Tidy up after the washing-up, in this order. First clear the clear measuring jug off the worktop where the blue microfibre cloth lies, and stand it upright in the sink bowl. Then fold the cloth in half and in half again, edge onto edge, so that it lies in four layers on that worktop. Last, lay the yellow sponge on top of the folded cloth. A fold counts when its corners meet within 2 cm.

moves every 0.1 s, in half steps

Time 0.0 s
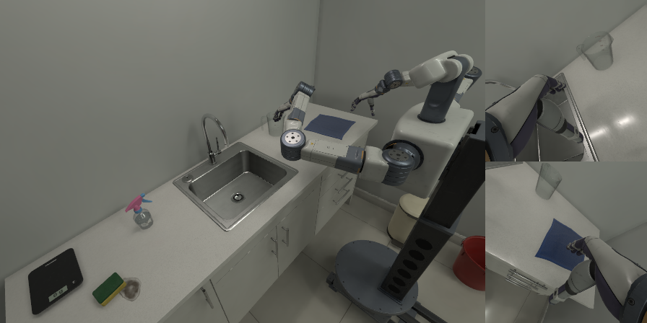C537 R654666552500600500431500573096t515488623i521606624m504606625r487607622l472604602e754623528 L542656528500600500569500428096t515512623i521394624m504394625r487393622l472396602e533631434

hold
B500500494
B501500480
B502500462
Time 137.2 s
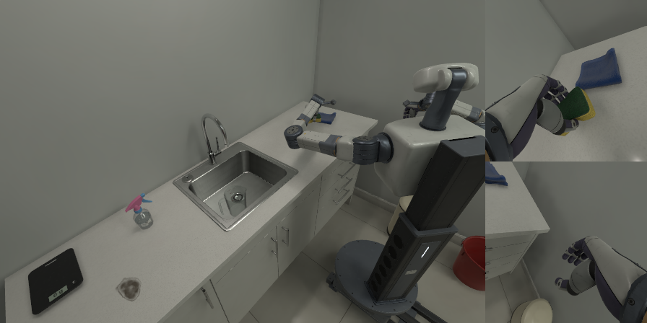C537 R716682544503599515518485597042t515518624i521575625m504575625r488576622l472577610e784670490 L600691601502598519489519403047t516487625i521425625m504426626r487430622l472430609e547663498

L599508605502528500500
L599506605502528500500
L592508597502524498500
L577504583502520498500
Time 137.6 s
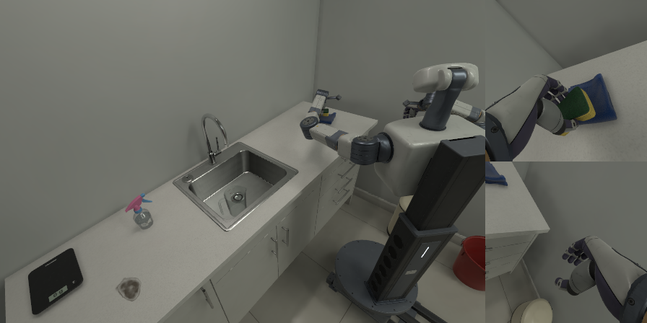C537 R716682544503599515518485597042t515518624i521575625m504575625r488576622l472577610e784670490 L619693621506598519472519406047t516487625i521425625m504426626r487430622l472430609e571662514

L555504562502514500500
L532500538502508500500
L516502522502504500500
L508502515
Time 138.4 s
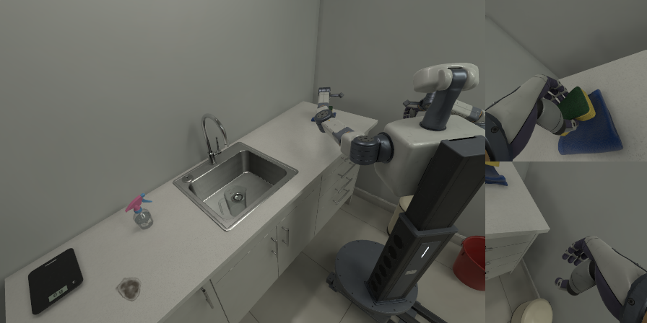C537 R717682544503599515518485597042t515518624i521575625m504575625r488576622l472577610e784670490 L627693629507598518465520408047t516487625i521425625m504426626r487430622l472430609e591657520

hold
hold
hold
L496522504
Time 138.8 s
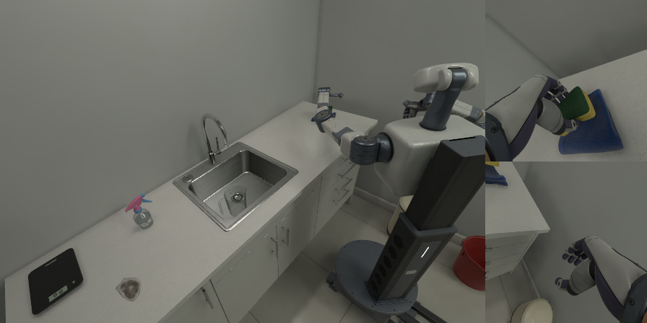C537 R716682544503599515518485597042t515518624i521575625m504575625r488576622l472577610e784670490 L627693629507598519465520408047t516487625i521425625m504426626r487430622l472430609e591657520

L493540505
L494544503
L498530504
L500522502
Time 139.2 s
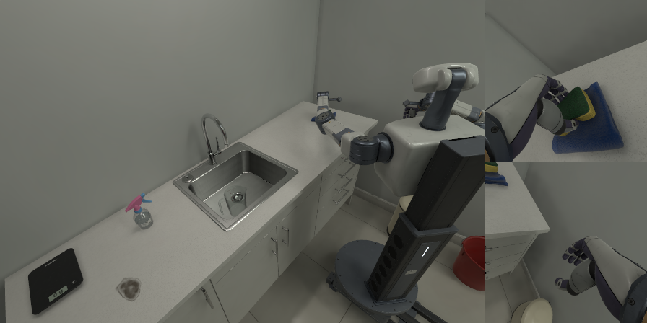C537 R716682544503599515518485597042t515518624i521575625m504575625r488576622l472577610e784670490 L625701630507598518465520408047t516487625i521425625m504426626r487430622l472430609e593660520

L502520500
hold
hold
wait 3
Lt500494500
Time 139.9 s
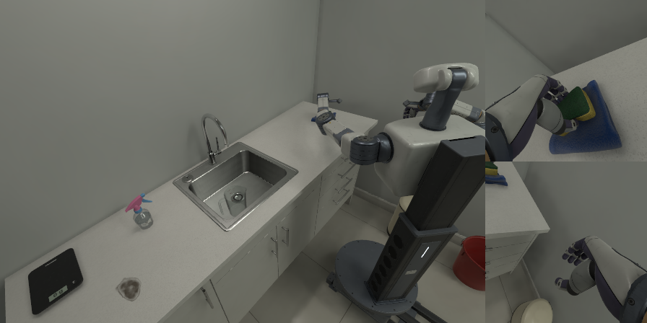C537 R716682544503599515518485597042t515518624i521575625m504575625r488576622l472577610e784670490 L626703630507598519465520408047t516487625i521425625m504426626r487430622l472430609e594661520

Lt499496500i500499500m500498500r500498500l500496501
Lt499501500i500494501m500493500r500490500l500488501
Lt499503499i500491500m500490499r501487499l500485500
Lt499503500i500492500m501491500r501488499l501490500
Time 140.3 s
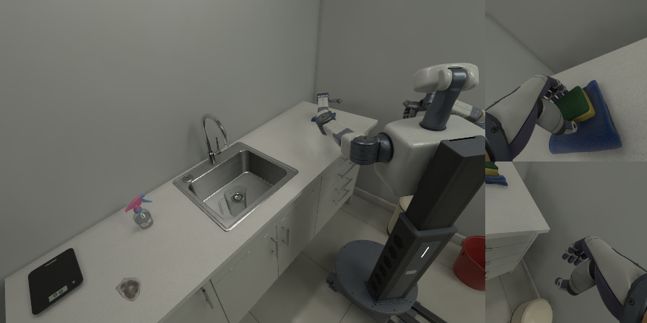C537 R716682544503599515518485597042t515518624i521575625m504575625r488576622l472577610e784670490 L626703630507598518465520408060t515491624i521417626m504417625r487418622l472417610e594661520

Lm501494500r501492499l501495500
Lm500498500l500497500
Li499500500r499500500
Lt500503500i500497500m500497500r500497500l500495499
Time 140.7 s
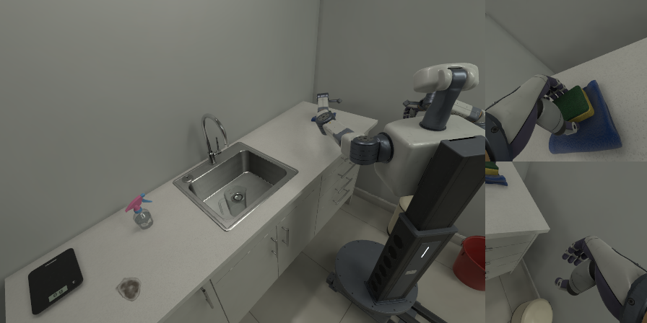C537 R716682544503599515518485597042t515518624i521575625m504575625r488576622l472577610e784670490 L626703630507598518465520408065t515493625i521414626m504413625r487413621l472412610e594661520

Lt501504500i500497500r500498500
Lt501506500i500495500m500495500r500495500l500495498
L500498500
hold
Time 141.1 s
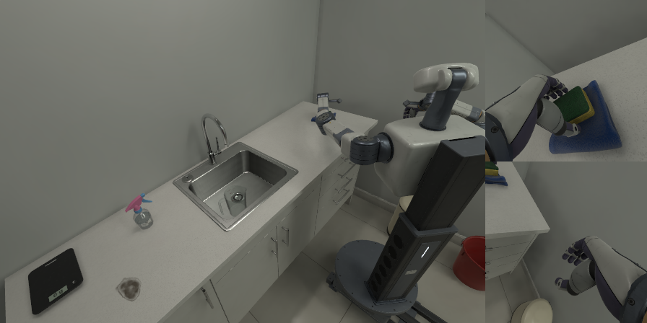C537 R716682544503599515518485597042t515518624i521575625m504575625r488576622l472577610e784670490 L626703630507598518465520408075t515499625i521409626m504408625r487408621l473409608e594661520

L500496500
L500492500
L500470500
L500446498
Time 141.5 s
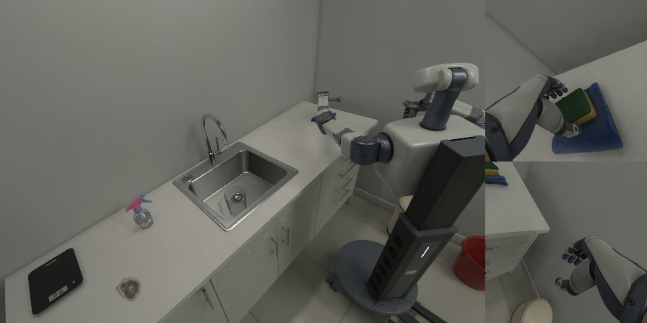C537 R716682544503599515518485597042t515518624i521575625m504575625r488576622l472577610e784670490 L626699630507598518465520408076t515499625i521408626m504408625r487407621l473409608e593660520

L497420488e464466498
L497408473e443464492
L492414447e413478482
L490430422
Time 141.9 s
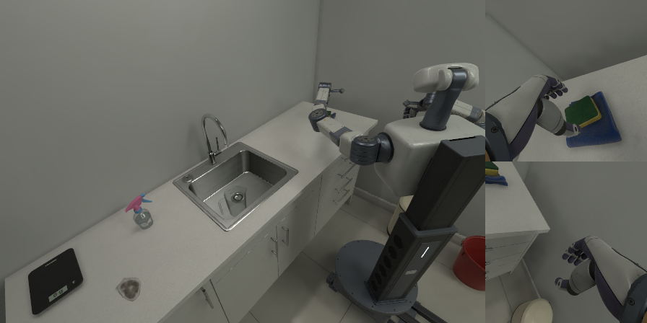C537 R717682544503599515518485597042t515518624i521575625m504575625r488576622l472577610e784670490 L625682623507598519465520408076t515499625i521408626m504408625r487407621l473409608e583655519

L488446404
L489456398
L489460396
L489462398e420494455
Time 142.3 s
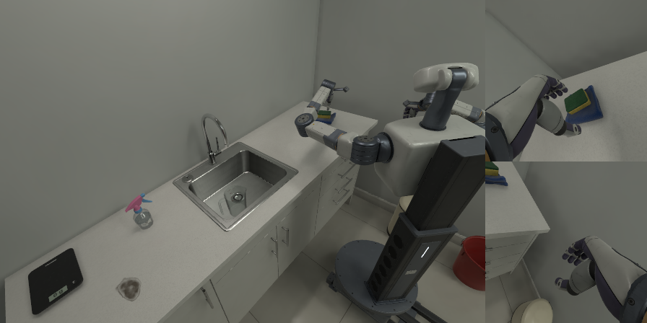C537 R716682544503599515518485597042t515518624i521575625m504575625r488576622l472577610e784670490 L623674606507598519465520408076t515499625i521408626m504408625r487407621l473409608e563655511

L488464408
L491468420
L494478443
L496486463
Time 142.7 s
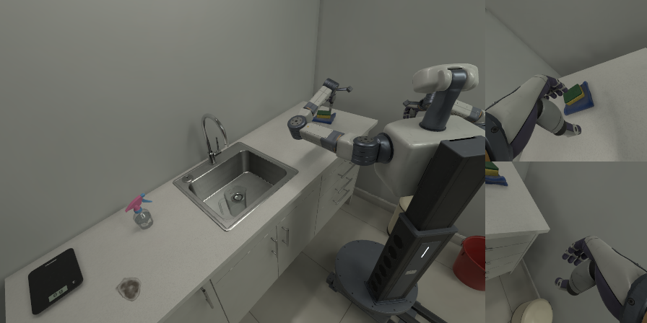C537 R716682543503599515518485597042t515518624i521575625m504575625r488576622l472577610e784671490 L621668590507598519466520408076t515499625i521408626m504408625r487407621l473409608e553654505

L498494484
hold
L502500500
hold
hold
